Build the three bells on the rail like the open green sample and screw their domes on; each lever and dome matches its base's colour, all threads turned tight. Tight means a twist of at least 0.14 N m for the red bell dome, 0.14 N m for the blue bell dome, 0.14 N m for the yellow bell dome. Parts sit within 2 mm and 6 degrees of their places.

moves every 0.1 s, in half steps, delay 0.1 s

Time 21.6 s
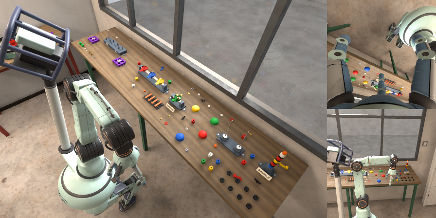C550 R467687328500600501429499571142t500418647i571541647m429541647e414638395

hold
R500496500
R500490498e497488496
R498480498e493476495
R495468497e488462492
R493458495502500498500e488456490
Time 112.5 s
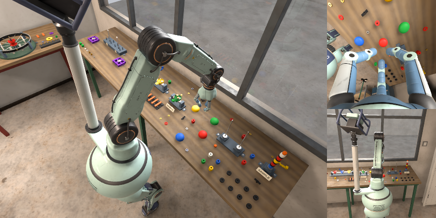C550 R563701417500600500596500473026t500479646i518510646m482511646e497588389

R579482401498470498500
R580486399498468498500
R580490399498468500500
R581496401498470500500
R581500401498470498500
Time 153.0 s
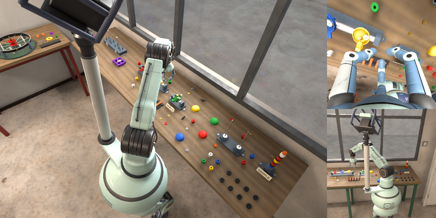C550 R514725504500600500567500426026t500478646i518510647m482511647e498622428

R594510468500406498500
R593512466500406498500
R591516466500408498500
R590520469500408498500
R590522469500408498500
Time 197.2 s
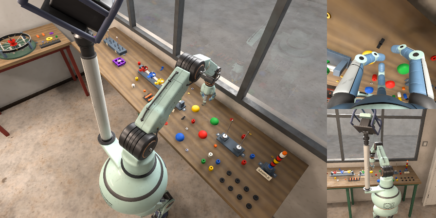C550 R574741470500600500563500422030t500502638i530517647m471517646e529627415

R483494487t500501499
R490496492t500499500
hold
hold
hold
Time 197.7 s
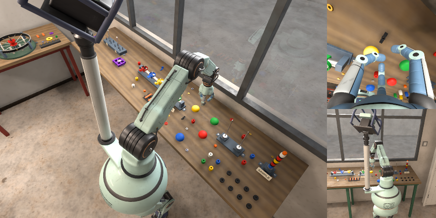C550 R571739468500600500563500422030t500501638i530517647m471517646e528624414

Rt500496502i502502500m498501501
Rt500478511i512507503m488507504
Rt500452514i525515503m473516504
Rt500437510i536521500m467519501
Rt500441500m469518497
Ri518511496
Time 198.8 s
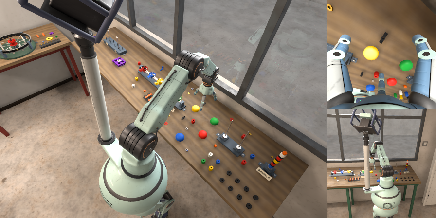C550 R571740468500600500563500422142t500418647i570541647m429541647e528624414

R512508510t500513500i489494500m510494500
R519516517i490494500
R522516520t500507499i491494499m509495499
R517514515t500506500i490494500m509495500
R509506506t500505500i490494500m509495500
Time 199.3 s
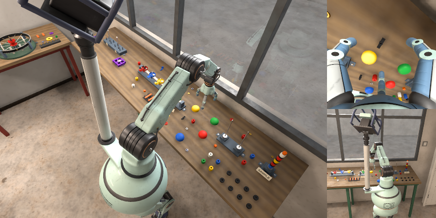C550 R575742471499600500563500422120t500432647i558534647m441535647e530629416

R502502502t500506500i489494500m510494500
Rt500507500i489494500m509494500
Rt500508500i490494500m509494500
Rt500508500i489494496m510494499
Rt500508500i490494492m510494496
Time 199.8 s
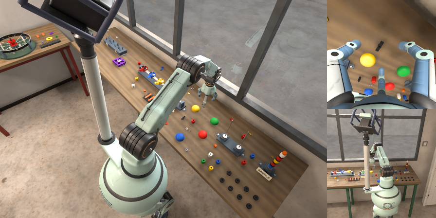C550 R576743472500600500563500422091t500442647i543525647m455526647e530631416

Rt500508500i489494488m510494492
Rt500509500i490494490m512493487
Rt500511495i490494493m510494489
Rt500512491i491495497m510495493
Rt500512489i492496499m509495498
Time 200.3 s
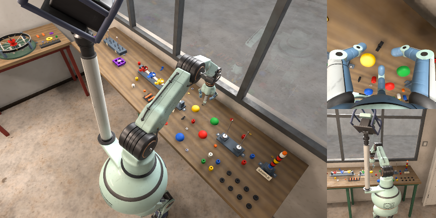C550 R576743472500600500563500422056t500455646i527515634m472516635e530631416

Rt500513490m505497500
Rt500510494m505497500
Rt500507497i499499500
R500504500t500505499
R500516502t500505500
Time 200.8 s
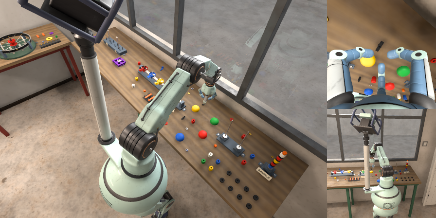C550 R576743472500600500563500422031t500473633i519511633m481511633e530631416

R498532502500502500500t500505500
R499550504t500503500
R499554504
R500548502
R500534500
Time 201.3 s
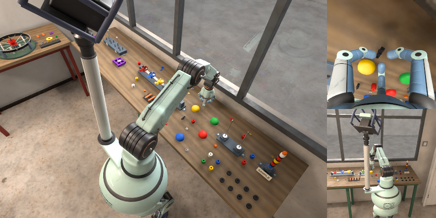C550 R575753473500600500562500422027t500478633i519511633m481511633e532637419

R500524500
R500514500
hold
hold
R500498500
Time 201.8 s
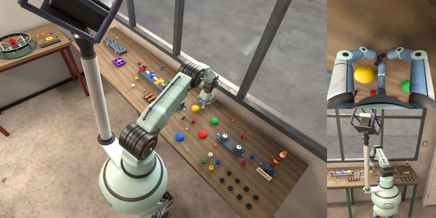C550 R576758473500600500562500422027t500479633i519511633m481510632e533641420

R500492500
R500492500
hold
R500498500
hold
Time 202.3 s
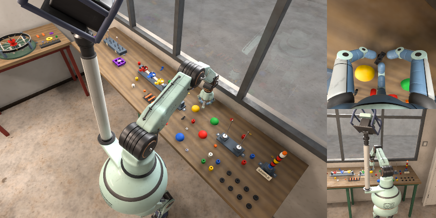C550 R576757473500600500562500422027t500479633i519511633m481511633e532640419

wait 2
Rt500505500i495497500m505498500
hold
Rm505497500
Rt500504500i495497500m504497500
Rt500499500i495497500m504497500
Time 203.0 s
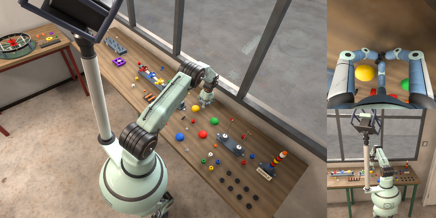C550 R576757473500600500562500422018t500483633i515508633m486509633e532640419

Ri499500500m505497500
Rm505497499
Ri502501499m505497499
Rt500502498i497498498m501499498
Rt500504498i495497498m501499498
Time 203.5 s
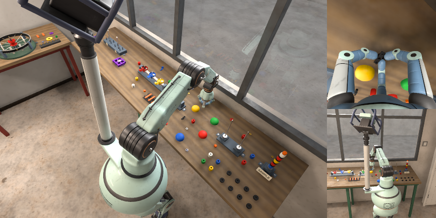C550 R576757473500600500562500422014t500481633i513508633m491506633e532640419

R500498500i496497498
R500492500t500503499i498498499
R500482500t500502499m500498499
R500472500m500498500
R500468498
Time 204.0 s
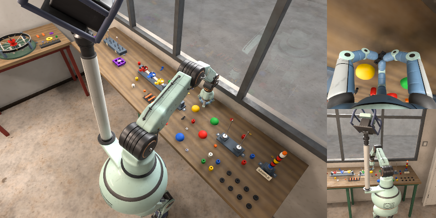C550 R576755473500600500562500422010t500483632i510507632m492506632e532639419

R498472498
R500480500
hold
hold
R500500500
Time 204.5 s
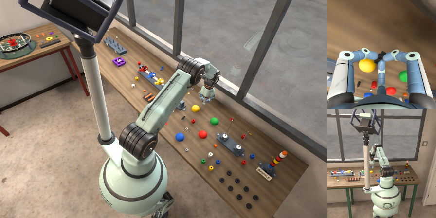C550 R576749473500600500562500422010t500483632i510507632m491506632e531635418

Ri500497500
R494494503
R487484507
R471474518502490500500
R447466533502476500500
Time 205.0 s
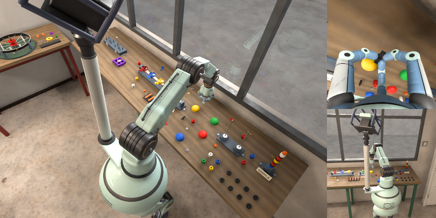C550 R574746474500600500563500422010t500482633i510506632m491506632e530633418

R424462547500460498500
R409458556500444498500
R403460559498434500500
R402460562498430500500
R400464562500430500500
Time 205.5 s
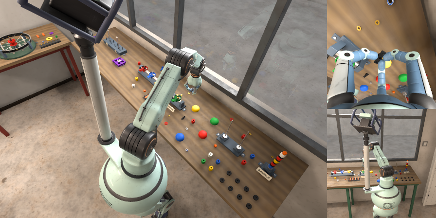C550 R551736488501600500592499460010t500482633i510506632m491505632e518626422

R398472562500430500500
R396480565500430500500
R394486565500430500500
R396488565500430500500
R396490565500430500500
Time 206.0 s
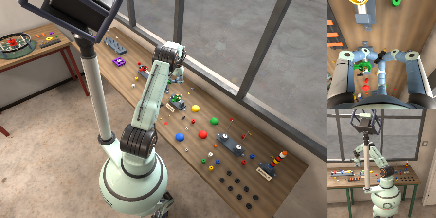C550 R524730505501600500597499524010t500482633i510506632m491505632e503627429

R402496562500438502500
R413502553500454502500
R431508542500470500500
R454514527500486500500
R476514515
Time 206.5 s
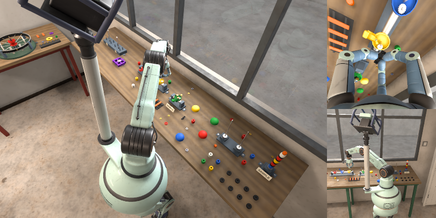C550 R501730519501600500577500564010t500482633i510506632m491505632e491637437

hold
hold
hold
hold
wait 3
R500506502500494500500
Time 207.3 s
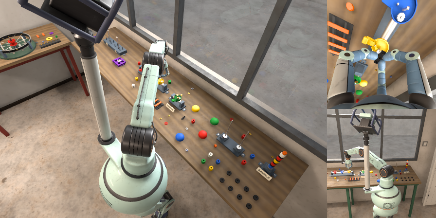C550 R499731520500600500577500564010t500482633i510506632m491505632e489640438

R500512502500490500500
R500516502
R500516500500498500500
R500514500
R500512500
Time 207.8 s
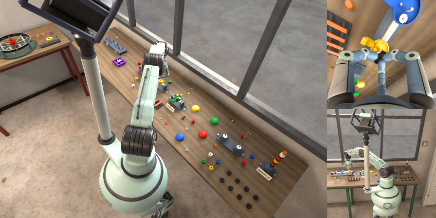C550 R499734520500600500574500567010t500482633i510506632m491505632e489643439

R500508500
hold
hold
hold
R500508502
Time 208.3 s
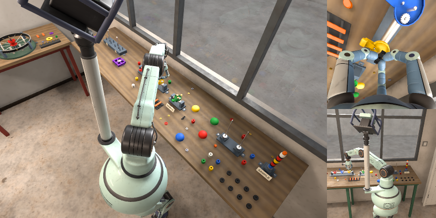C550 R499736520500600500574500567010t500482633i510506632m491505632e489643439

R500518502
R500522500
R500520500
R500512500
R500504500
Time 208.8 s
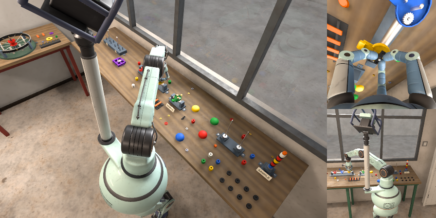C550 R499740520500600500574500567010t500482633i510506632m491505632e489646440

hold
hold
Rt500501500i500499500m500499500
Rt500499500i499500500m501500500
Rt500498500i502501500m498501500
Rt500496500i504502500m496502500
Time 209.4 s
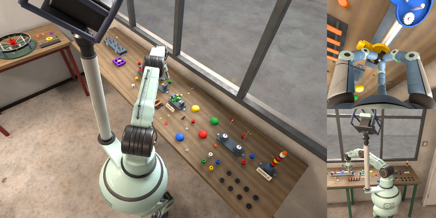C550 R499740520500600500574500567010t500482633i509506632m491506632e489646440

Rt500494501i509504500m490505500
Rt500494500i508504500
Rt500494500
Rt500496500
R500496500
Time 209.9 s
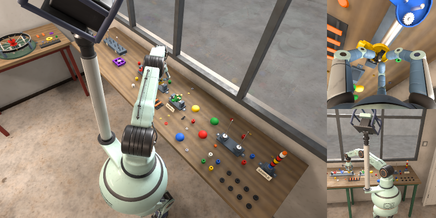C550 R499740520500600500574500567029t500475632i518511632m482511632e489646440

R500486500
R500472500t500504500
R500460500t500506500
R500456500
R500462500
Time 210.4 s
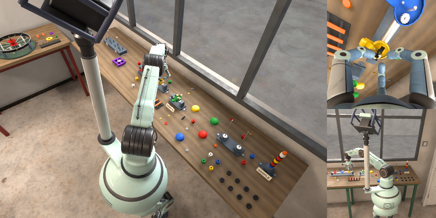C550 R499734520500600500574500567028t500477633i519511632m482511632e489641439

R500476498
R500490500
hold
R500500500
hold
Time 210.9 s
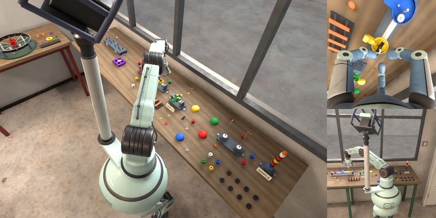C550 R499729520500600500574500567027t500479633i519511632m482511632e489640438

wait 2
R513500491t500500499i498499499m502499499
R528498478t500501499i497498499m503498499
R550494462500498500500t500500499i499499500m501499500
R569492446500496500500t500501500i498499499m502499499
R587490432500494500500i499500500m500499500
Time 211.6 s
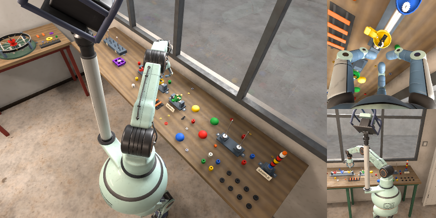C550 R507728514500600500573500568023t500479632i517510632m483510632e495631434

R596490427500494500500t500501500i498499499m502499499
R599490424500492500500t500500501i501500501m499500501
R599490424498490500500m499501501
R599490424498490498500i502501501
R599490422498490498500
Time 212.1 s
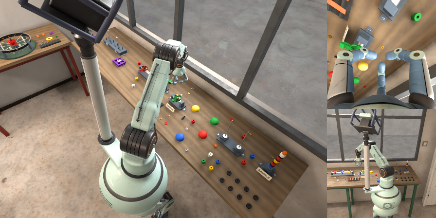C550 R533726494499600501568500573023t500480632i517509632m484510632e508618422

R599490422500490498500
R599490424500490500500
R599490424498490500500
R601492423498490498500
R599494424500490498500
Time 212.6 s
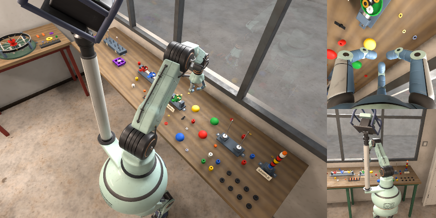C550 R557723475499600501561500579024t500480633i517510632m483510632e518614413

R599496422500490498500
R599496422498490498500
R601498423498488498500
R601498423500488500500
R599498424500490500500
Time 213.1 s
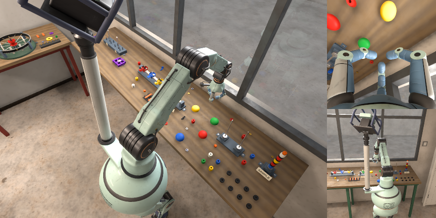C550 R587722452500600500552500586024t500480633i517510632m483510632e533615401

R599498422500490498500
R595498425500490498500
R590498430498492498500
R583502435498492498500
R571518446500492498500
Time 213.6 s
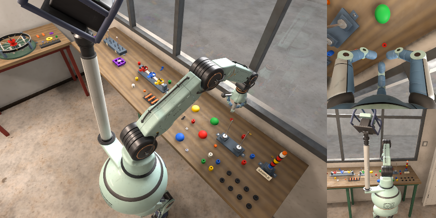C550 R613721432500600500544500590024t500480633i517510632m483510632e546622392

R558538454500494498500
R560558454500494498500
R568572450500492500500
R567576448500494500500
R560568454
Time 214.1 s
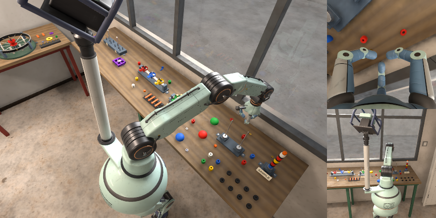C550 R629733420499600500538500592024t500480633i517510632m483510632e555636388

R545548467
R526530479
R513514491
R504506497
hold
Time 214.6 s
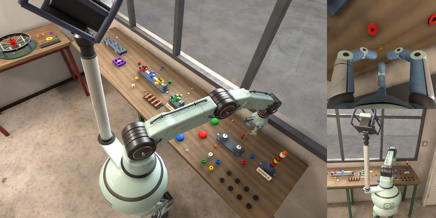C550 R639744412499600500537500593024t500480633i517510632m483510632e562652384

hold
hold
hold
hold
R502516500
R504536497
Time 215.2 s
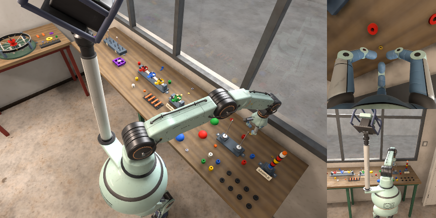C550 R639746412500600500537500593024t500480633i517510632m483510632e562653385

R504552497
R502556500
R500544500500498498500
R500528500
R500512500500500500500
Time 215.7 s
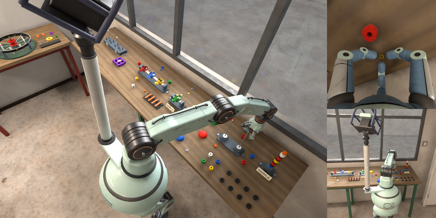C550 R639758412500600500537500593024t500480633i517510632m483510632e563662385

hold
hold
Rt500505500i496498500m504498500
hold
Rm504497500
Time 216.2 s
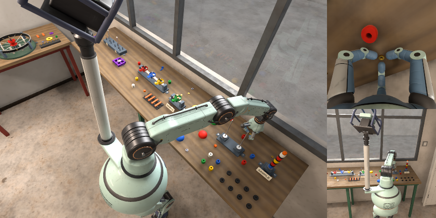C550 R639758412500600500537500593020t500482632i516509632m484509632e563662385

Rt500504500i496498500m504497500
Ri496498501m504498501
Rt500503501i496498501m504498501
Rt500504500i496498500m504498500
Rt500502500i500499500m501500500
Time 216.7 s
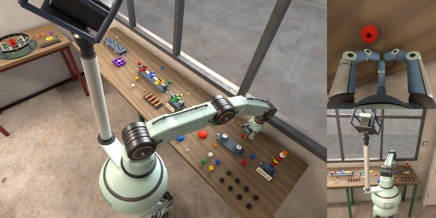C550 R639758412500600500537500593008t500488633i511507633m490506633e563662385

Rt500501499i497498498m503498498
Rt500501498i496497497m504498497
R500502500
R500496500i497498498
R500488500m502498498
R500478500
R500468500
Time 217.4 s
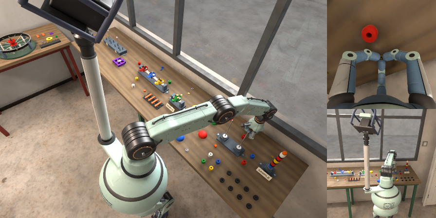C550 R639757412500600500537500593007t500488632i510506632m491506632e563661385

R500470500
R500474500
R500486500
hold
hold
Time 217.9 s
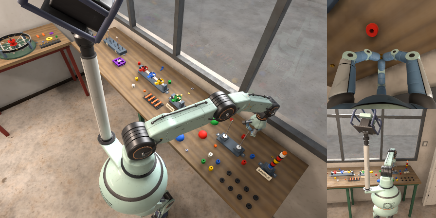C550 R639750412500600500537500593007t500488632i510506632m491505632e563656385

R496486503
R491468506
R473446519
R454434535
R438424549
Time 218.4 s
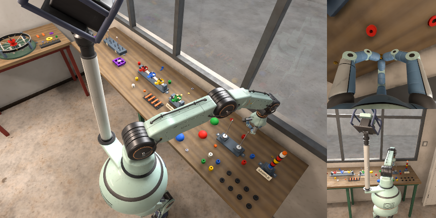C550 R637744414500600500537500593007t500488632i510506632m491505632e561648385

R425422557
R418428563
R413440566500498502500
R408460571
R403482576
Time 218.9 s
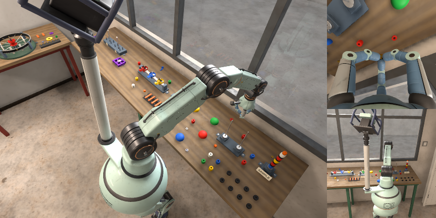C550 R614723431501600500536499593007t500488632i510506632m491505632e544621393

R399496577
R401500576
R401500578i498497498m501499500
R401500576500498502500
R401502576
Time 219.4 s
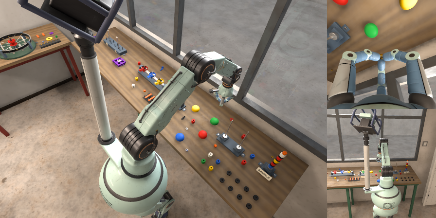C550 R587722452501600500536500593007t500488632i510506632m491505632e530614403

R401504576
R399504578i497499498m502499498
R399504577i498499499m502499499
R401506576i498500499m501499499
R401506576
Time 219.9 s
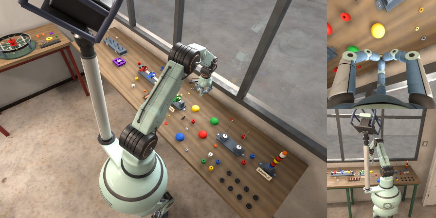C550 R560723472500600500535500594007t500488632i510505632m490505633e518613413

R399508577500498502500
R399510577
R401510576502498500500m502498498
R401510576i498499498
R401510576m503498498
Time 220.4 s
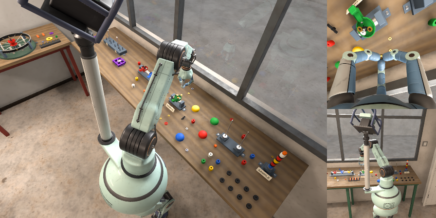C550 R533725493501600500534500594007t500488632i510505632m490505633e505619424

R401510576500498502500
R401510576t500502499
R402512574i498499499
R409512568
R420512560
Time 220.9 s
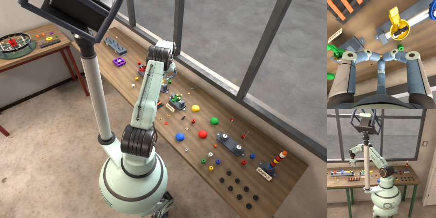C550 R509728511501600499533500594007t500488632i510505632m490505633e494630433

R445514543
R468516524
R488510510
R496504503t500501499i499500499m502498498
hold
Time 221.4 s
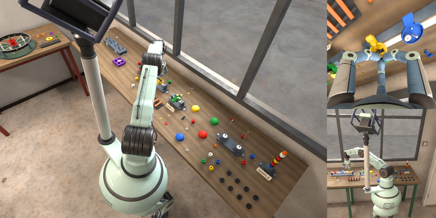C550 R496732522501600500533500594007t500488632i510505632m490505633e487642439

hold
hold
hold
hold
R502510502
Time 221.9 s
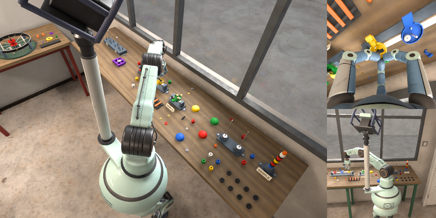C550 R496732522500600500533500594007t500488632i510506632m490505632e487642439

R502522502
R500524502
R500520502
R500520500
R500518500
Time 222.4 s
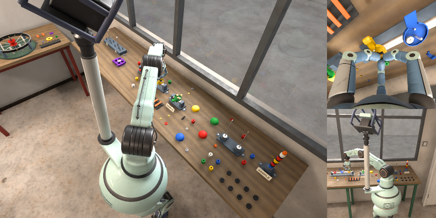C550 R496737522500600500533500594007t500488632i510506632m490505632e487646440

R500510500
hold
hold
Ri499499500m502500499
Rt500501500i499500500m501500500
Rt500499500i501501500m499501500
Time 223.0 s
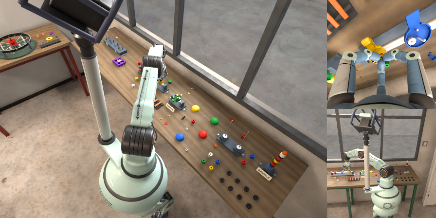C550 R496738522500600500533500594007t500488632i510506632m490505632e487647440

Rt500496500i503502500m497501500
Rt500494500i505503500m495503500
Rm494503500
Rt500496500i504502500m495503500
Rt500498500
